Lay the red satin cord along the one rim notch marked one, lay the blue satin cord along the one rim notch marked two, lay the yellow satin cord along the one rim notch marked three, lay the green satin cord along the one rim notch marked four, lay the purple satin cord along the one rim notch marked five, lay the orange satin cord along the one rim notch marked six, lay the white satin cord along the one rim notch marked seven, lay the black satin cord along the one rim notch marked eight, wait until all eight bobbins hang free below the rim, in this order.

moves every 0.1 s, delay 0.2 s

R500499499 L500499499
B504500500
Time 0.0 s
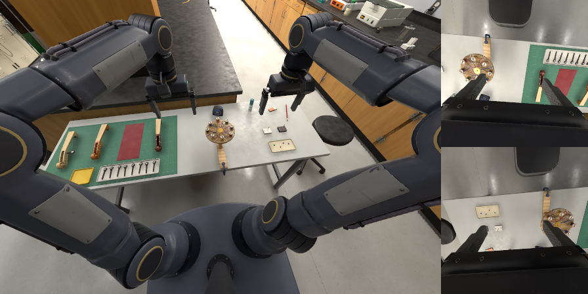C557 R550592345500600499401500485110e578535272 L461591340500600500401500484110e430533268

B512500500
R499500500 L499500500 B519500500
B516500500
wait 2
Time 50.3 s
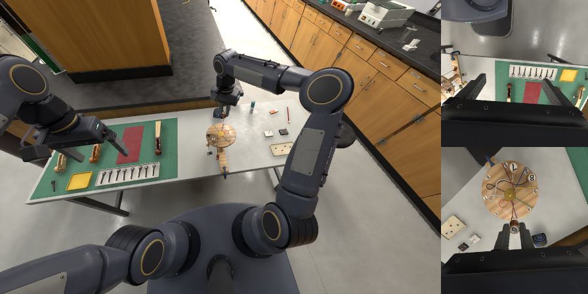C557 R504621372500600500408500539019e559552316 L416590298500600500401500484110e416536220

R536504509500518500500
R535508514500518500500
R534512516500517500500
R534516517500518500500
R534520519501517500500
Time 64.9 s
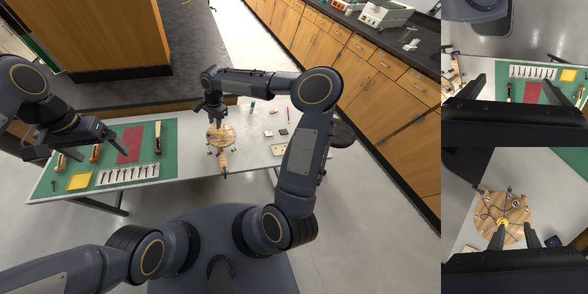C557 R492630363501600500429500571036e553552317 L416590298500600500401500484110e416536220

R501499499501500500500
hold
hold
R496502493
R490504486
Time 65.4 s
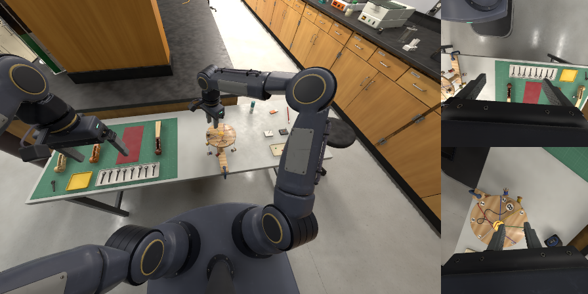C557 R490630363500600500432500573036e551553318 L416590298500600500401500484110e415536220

R487505482
R488505483
R493510488
R498514495
R501516499
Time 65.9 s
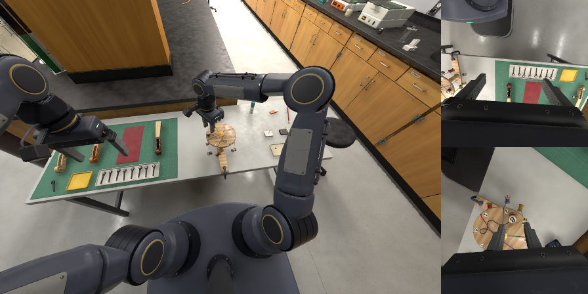C557 R485632357500600500432500573036e549552317 L416590298500600500401500484110e416536220

R501512500500500501479
R501507499
hold
hold
hold
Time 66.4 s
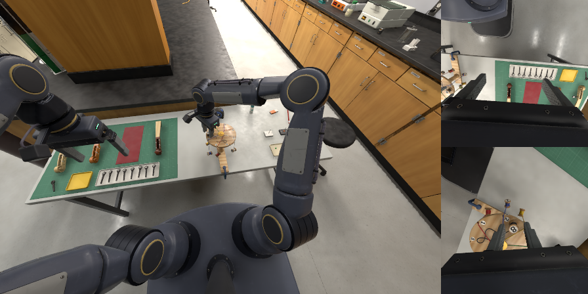C557 R485638356500600500432500573036e548553318 L416590298500600500401500484110e416536220

hold
R501497499500500500495
R501487499
R501474499500498500500
R507463495500491500500
R516460491500483500500e518489487
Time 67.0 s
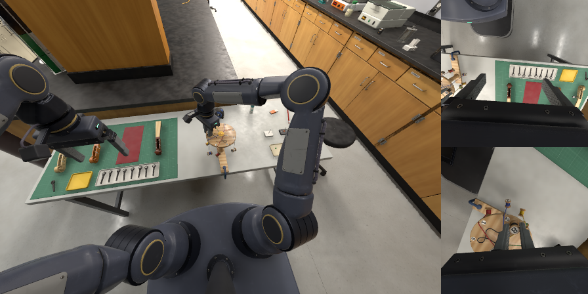C557 R485637356500600500432500573019e549553318 L416590298500600500401500484110e416536220

R529468485500475500500
R539480479500470500500
R543489474500467499500
R540494472500467499500
R537499470500466499500
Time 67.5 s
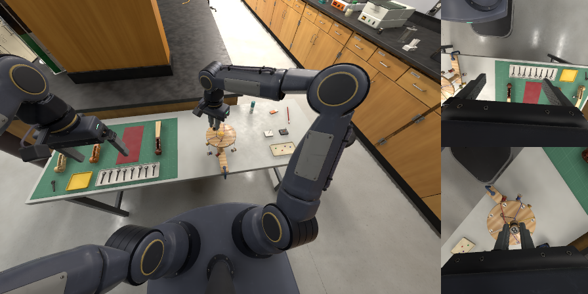C557 R495621351499600500411499546019e560546309 L416590298500600500401500484110e416536220

R533504467500466500500
R532510464500466499500e523491466
R529515462500467499500
R526520462499469499500
R522522464499473500500
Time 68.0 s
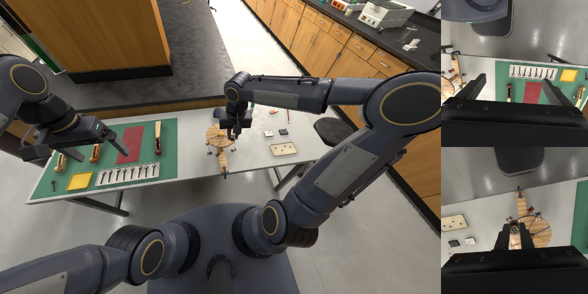C557 R512621337499600501400499494019e574540291 L416590298500600500401500484110e415536220

R517520469500481500500
R512515477500488500500
R506508487500494500500
R503503495
hold
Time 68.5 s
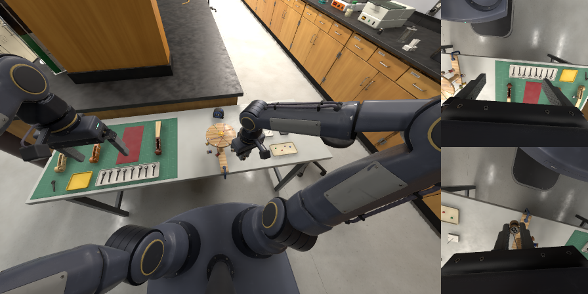C557 R523632319500600501414500450019e577536276 L416590298500600500401500484110e415535220

hold
hold
hold
R502513497
R503527495501500500500
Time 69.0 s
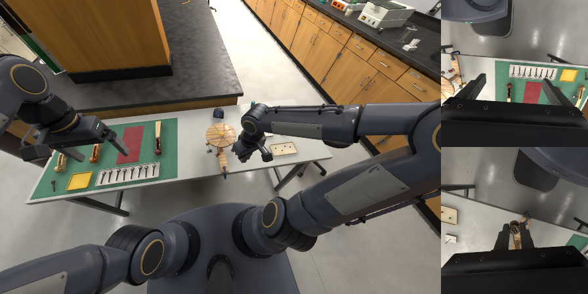C557 R524633318500600500415500448019e577535275 L416590298500600500401500484110e415536220

R502539495502500501500
R501542499503500502500
R497544505504500503500
R493545510507500504500e499521545
R489542516510500506500e494520543
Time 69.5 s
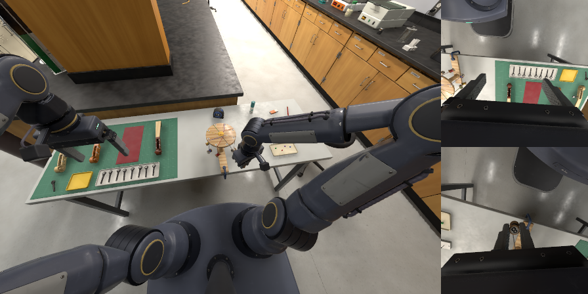C557 R524646318499600503415500448019e578539285 L416590298500600500401500484110e415536220

R486538521513500508500e488519540
R482533526514500509500e485520539
R479527529514500509500e489526538
R479518529512500508500
R482511527511500507517
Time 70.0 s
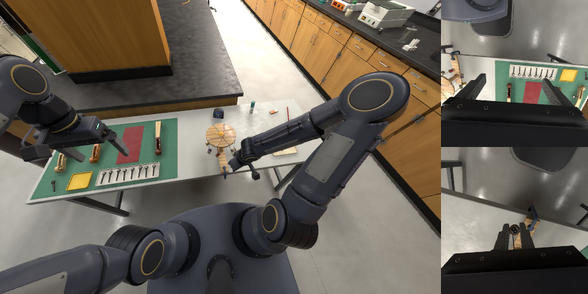C557 R520666326489598518415501448019e574549307 L416591298500600500401500484110e415536220

R489504516507500505500
R496500507
R500499501
hold
hold
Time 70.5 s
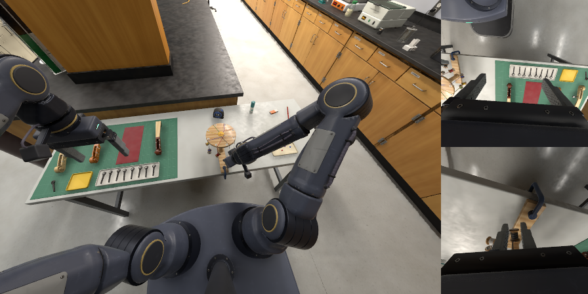C557 R511672338479591534415500448030e574559316 L416591298500600500401500484110e415536220

hold
hold
hold
R503489493
R506478488500500499500
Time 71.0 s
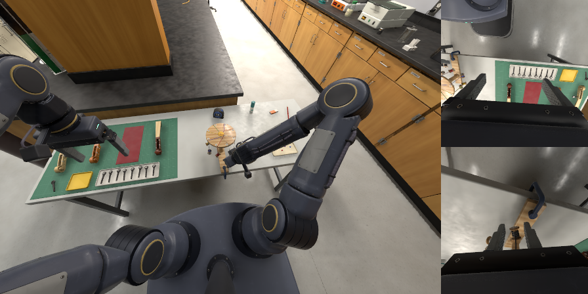C557 R511672338479591534415500448036e574559317 L416591298500600500401500484110e415536220

R507470488497500497500
R505470492494500496500e495470465
R503469496492501495500e505481471
R503467496488501493500e508489478
R503465496485500491540e505493485
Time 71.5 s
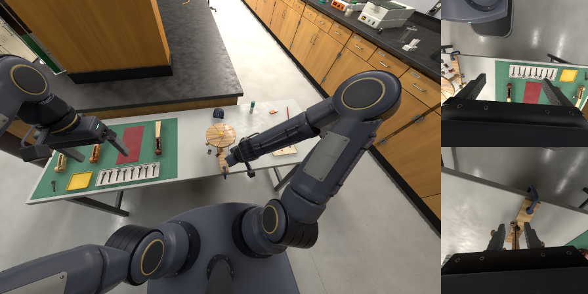C557 R514662334482593531415501448036e573547305 L416591298500600500401500484110e415536220

R501462495484499491540
R501460495484499491540
R501454497487500493540
R500450499492500495540
R497448505496500497538
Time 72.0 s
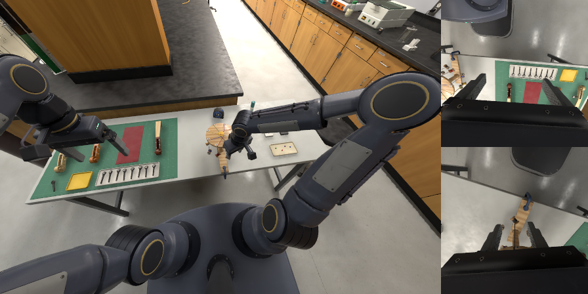C557 R515644332495600508415500448057e576543296 L416590298500600500401500484110e415536220

R494453512
R487468526
R480483538e488515537
R477497544e483522546
R478503542
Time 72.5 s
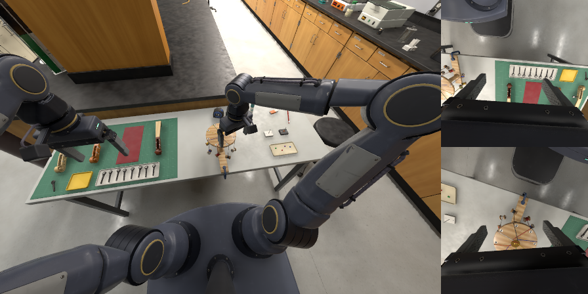C557 R512620338500600500415500447110e574541294 L416590298500600500401500484110e415536220

R482505535
R486503526
R493502514
hold
hold
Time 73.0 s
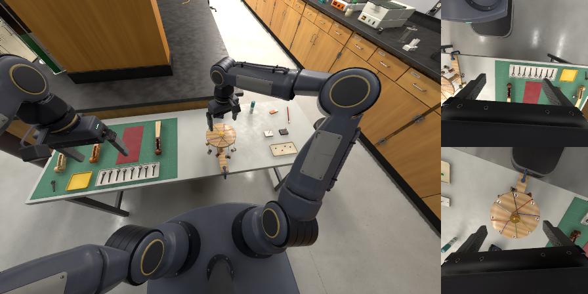C557 R501621356500600500415500447110e565550312 L416590298500600500401500484110e415536220

hold
hold
hold
hold
hold
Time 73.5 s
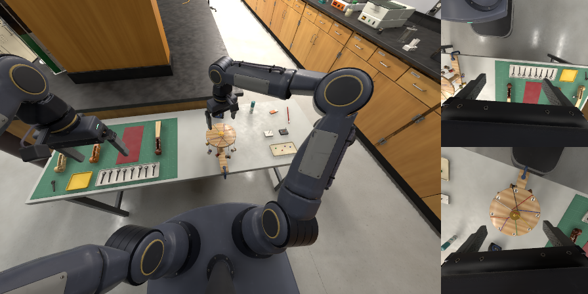C557 R501621358500600500415500448110e564551313 L416590298500600500401500484110e415536220

hold
hold
hold
hold
hold
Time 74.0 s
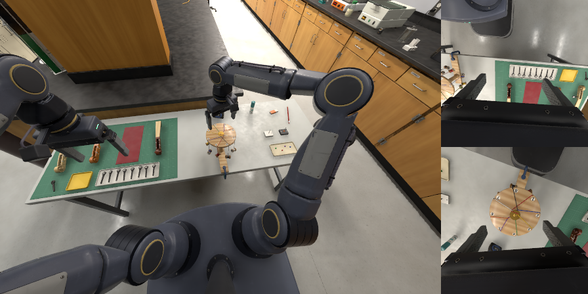C557 R501621358500600500415500448110e564551313 L416590298500600500401500484110e415536220

hold
hold
hold
hold
hold
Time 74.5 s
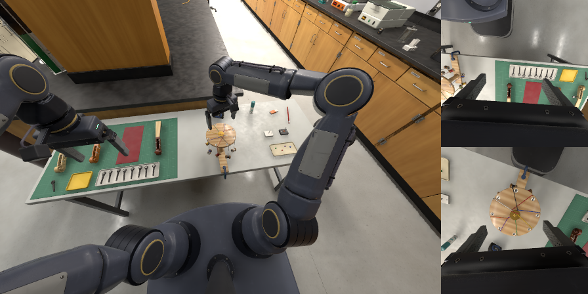C557 R501621358500600500415500448110e564551313 L416590298500600500401500484110e415536220

hold
hold
hold
hold
hold
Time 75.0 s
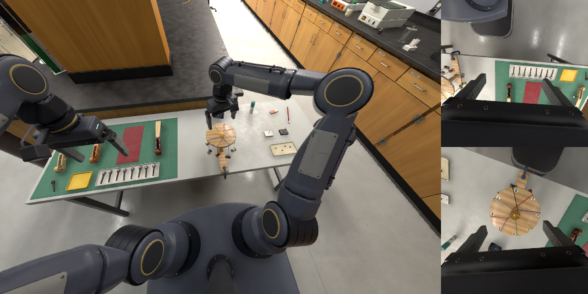C557 R501621358500600500415500448110e564551313 L416590298500600500401500484110e415536220

hold
hold
hold
hold
hold
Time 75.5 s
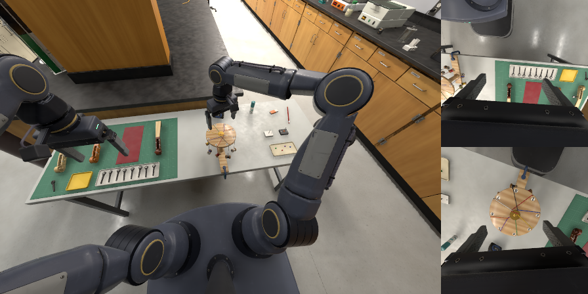C557 R501621358500600500415500448110e564551313 L416590298500600500401500484110e415536220

hold
hold
hold
hold
hold
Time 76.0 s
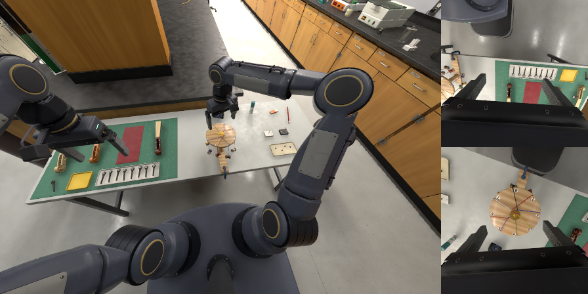C557 R501621358500600500415500448110e564551313 L416590298500600500401500484110e415536220

done
